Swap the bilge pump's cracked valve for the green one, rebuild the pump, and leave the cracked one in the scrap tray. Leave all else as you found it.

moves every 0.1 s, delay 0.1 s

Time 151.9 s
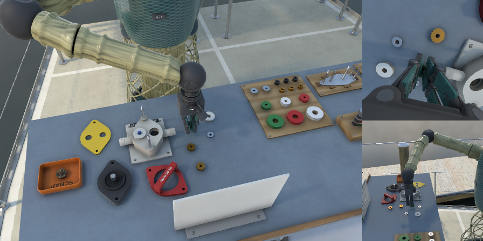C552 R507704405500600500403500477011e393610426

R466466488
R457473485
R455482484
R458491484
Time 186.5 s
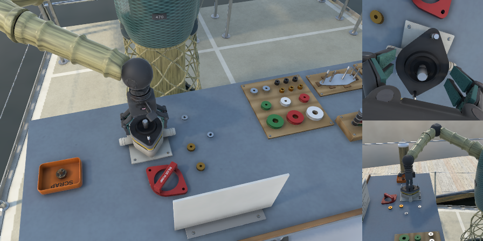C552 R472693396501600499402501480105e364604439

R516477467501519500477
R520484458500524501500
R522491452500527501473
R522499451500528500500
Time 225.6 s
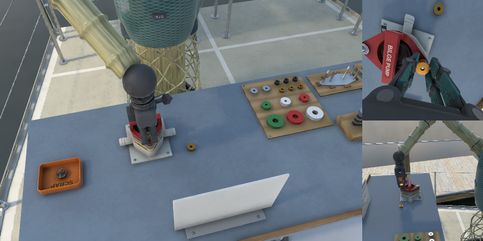C552 R475688382500600500523500403025e400564449

hold
hold
hold
R501499501500497500500
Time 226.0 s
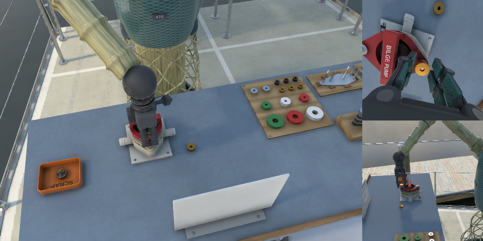C552 R475689382500600500523500403037e400565448

R501499500500484500500
R500500500500469500500
R499501500500458500500
R500500500500451500500
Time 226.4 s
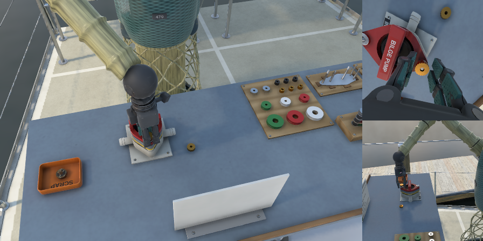C552 R475689382500600500553500415037e394570446

R501499500500450500500
R501500500500449500500
R500501500500449500500
R499500500500450500500
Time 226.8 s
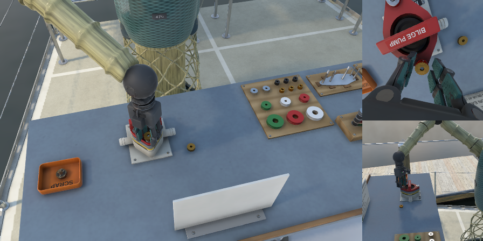C552 R475689382500600500597500476037e385579442

R500500501500449500500
R501500501500449500500
R501500500500449500500
R500500500501449500500
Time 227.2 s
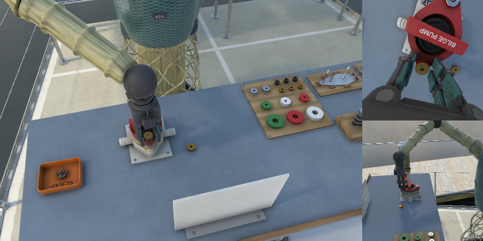C552 R475689382500600500586500551037e379588439

R500500500500449500500
R500501500500449500500
R500500500500449500500
R500500500500449500500
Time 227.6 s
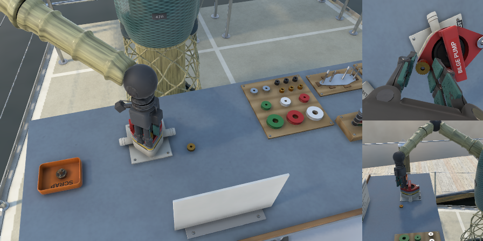C552 R475689382500600500525500597037e375595437

R501500500500449500500
R501500501500450500500
R500500500500449500500
R500500500500449501500
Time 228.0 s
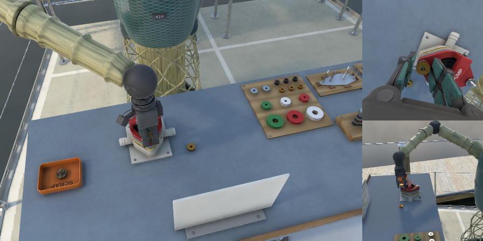C552 R475689382500600500450500587037e372601436

R501500500500449500500
R501500501500449500500
R500500500500449500500
R500500500500449500500
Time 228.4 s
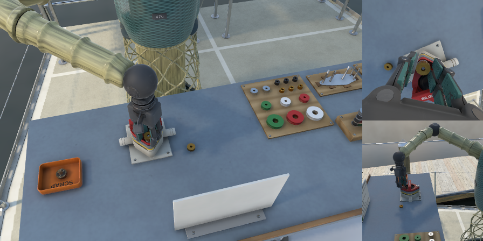C552 R475689382500600500404500527037e370606435

R500500500500449500500
R500500500500450501500
R501500501500456501500
R501500501500465500500
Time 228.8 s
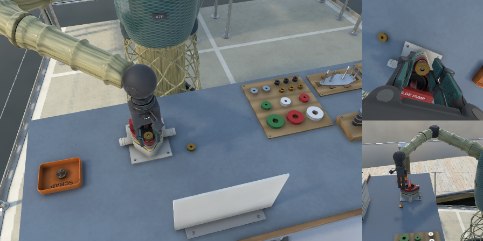C552 R475689382500600500412500453037e369610434

R500499500500481500500
R500499500500494500500
hold
R501500500500500500463
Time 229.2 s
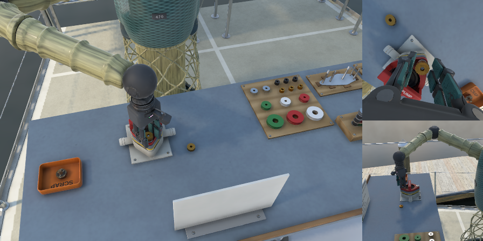C552 R475689382500600500426500433037e369611434

hold
hold
hold
hold
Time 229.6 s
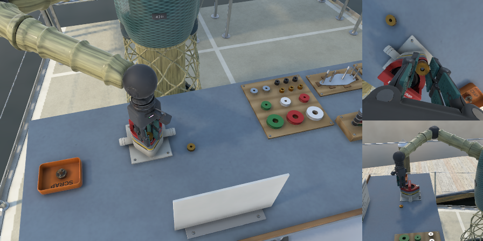C552 R475689382500600500426500433025e369611434

hold
R500500501500516500500
R500500501500532500500
R500500501500541500500
R500500501500548500500
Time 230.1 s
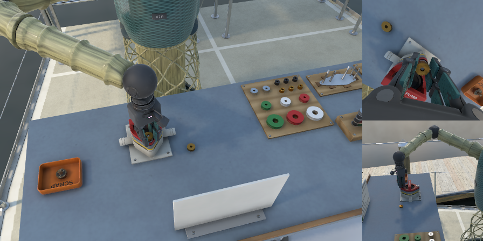C552 R475689382500600500409500459025e369608435

R501500501500551500500
R501500501500552500500
R501500501500552500500e503492502
R501500501500551500500
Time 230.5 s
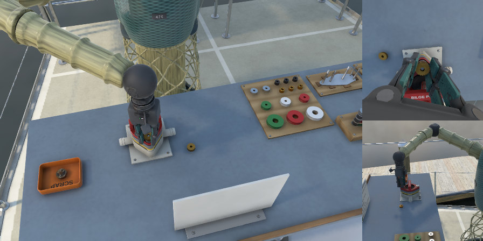C552 R475689382500600500406500533025e371604435

R501500501500552500500
R501500501500552500500
R502500501500551500500
R502500501500551500500
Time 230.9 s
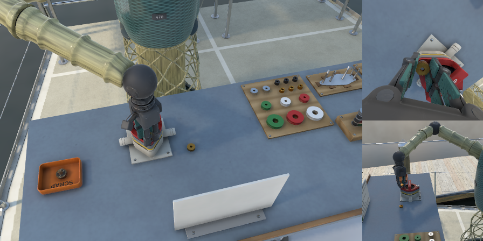C552 R475689382500600500456500590025e373599437

R502500500500552500500
R502500500500551500500
R502501500500552500500
R502501500500552500500
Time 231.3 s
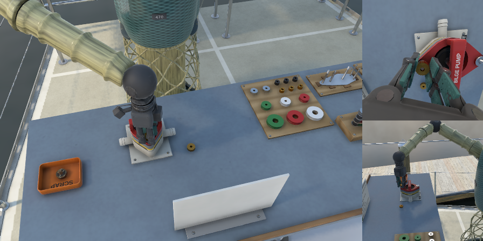C552 R475689382500600501532500595025e376592438

R502501500500551500500
R502501500500551500500
R502501500500551500500
R502501499500551500500
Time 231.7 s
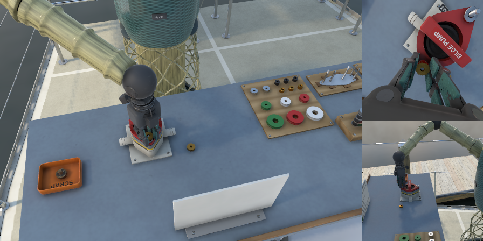C552 R475689382500600501590500545025e381585440

R502501499500552500500
R501501499500551500500
R501501499500551500500
R501501499500552501500
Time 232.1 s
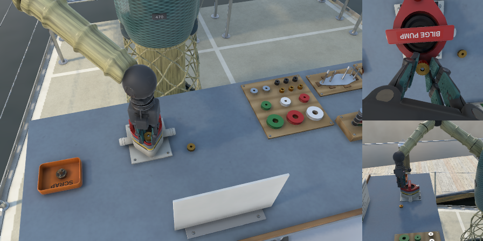C552 R475689382501600501595500469025e387577443

R501501499500552501500
R501501500500550501500
R501501500500545501500
R500501500500536501500
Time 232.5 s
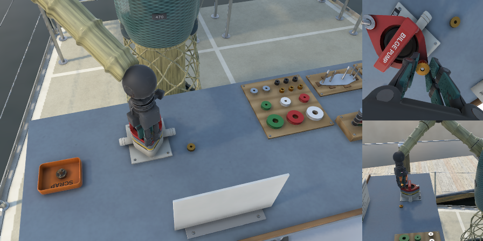C552 R475689382501600500547500412025e396568447

R500501500500521501500
hold
R500501500500501500500
hold
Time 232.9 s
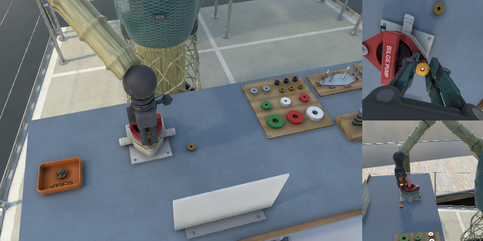C552 R475689382501600500522500402025e399566448

R500501500500499500512
hold
hold
hold
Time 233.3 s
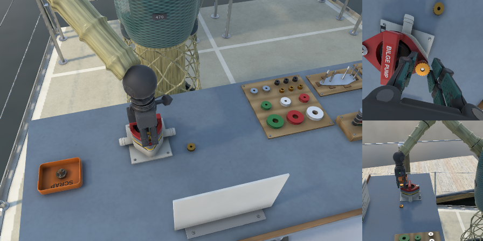C552 R475689382501600500522500403037e398566448

R500499500500497500500
R500499500500485500500
R500500500500471500500
R500500500500459500500
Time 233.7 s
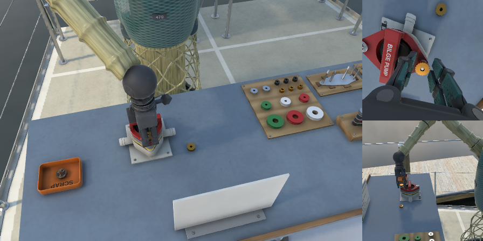C552 R475689382501600500538500407037e395569447

R500500500500452500500
R501500500500449500500
R501500500500449500500
R500500500500449500500
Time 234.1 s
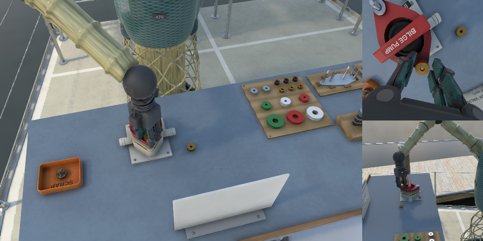C552 R475689382500600500590500456037e386578443

R500500500500449500500
R500500501500449500500
R500500500500449500500
R501500500500449500500
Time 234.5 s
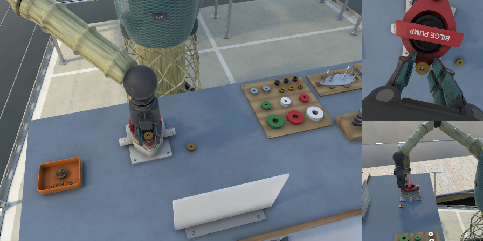C552 R475689382500600500595500531037e380586440

R500501500500449500500
R500500500500449500500
R500500501500449500500
R501500501500449500500
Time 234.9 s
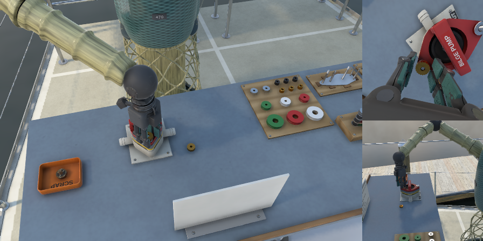C552 R475689382500600500546500589037e375594438

R501500500500449500500
R501500500501449500500
R500500500500449500500
R500500500500450500500
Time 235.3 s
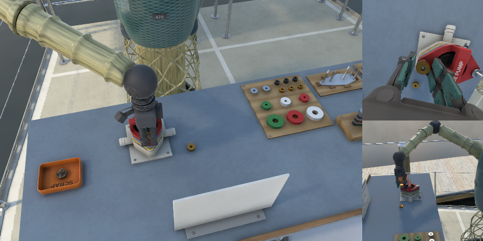C552 R475689382500600500470500595037e373600436

R500500501500449501500
R501500500500448500500
R501500500500448500500
R500499500500449500500
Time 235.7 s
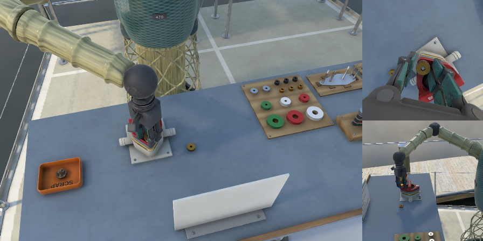C552 R475689382500600500412500547037e371605435

R500500501500450500500
R500500501500450500500
R500500500500450500500
R501500500500455500500
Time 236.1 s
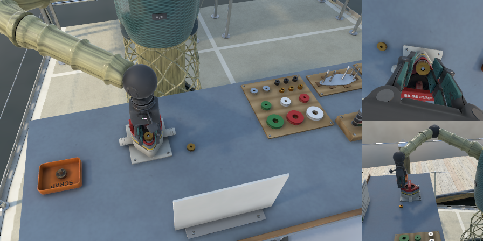C552 R475689382500600500404500472037e369610435

R501500500500463501500
R501499500500479500500
R500500500500493500500
hold
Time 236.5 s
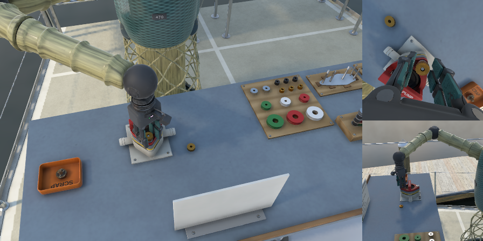C552 R475689382500600500425500433037e369612434

R500500500500501500463
hold
R501500501
hold
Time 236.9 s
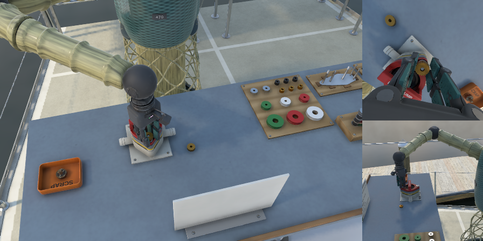C552 R475689382500600500425500434025e369612434

hold
hold
R500500501500515500500
R500500500500531500500
R500500501500542500500
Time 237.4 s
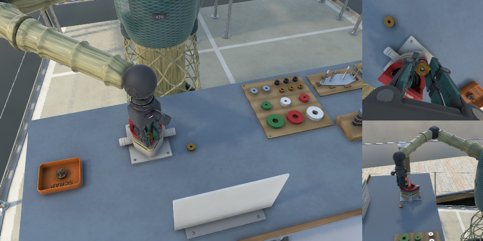C552 R475689382500600500416500446025e369610434

R501500501500548500500
R501500501500550500500
R501500501500551500500
R501500501500552500500e503490502
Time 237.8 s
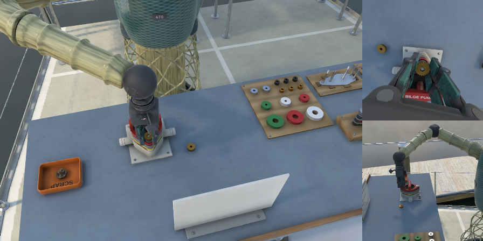C552 R475689382500600500401500515025e371605435

R501500501500552500500
R501500501500551500500
R501500501500551500500
R502500501500551500500
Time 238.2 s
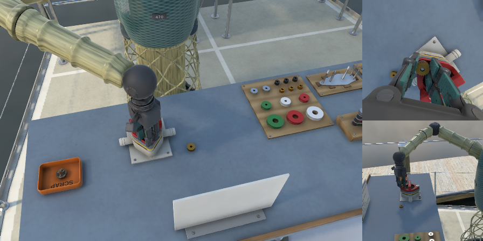C552 R475689382500600500441500581025e372600436

R502500501500551500500
R502500500500552500500
R502500500500551500500
R502500500500551500500
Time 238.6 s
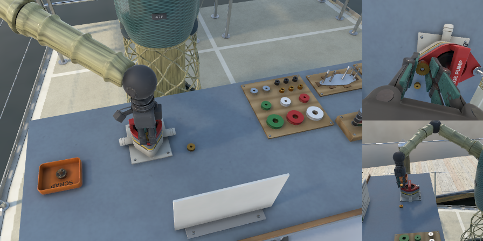C552 R475689382500600500514500599025e375594438

R502500500500551500500
R502500500500551500500
R502500500500552500500
R502500500500551500500
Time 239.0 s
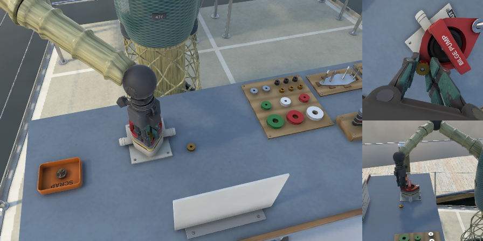C552 R475689382500600500580500560025e379587440

R502500499500550500500
R502500499500551500500
R501500499500552500500
R501500499500551500500
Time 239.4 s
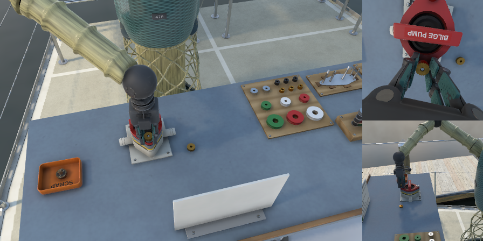C552 R475689382500600500599500487025e385579442

R501500499500550500500
R501501499500551500500
R501501500500551500500
R501501500500545501500
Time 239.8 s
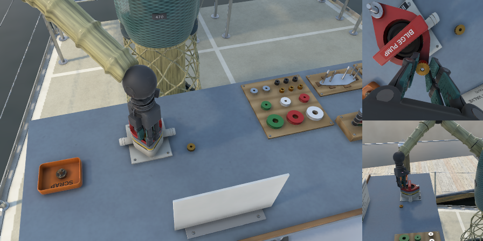C552 R475689382501600500562500422025e393570446

R501501500500537501500
R500500500500521501500
hold
hold
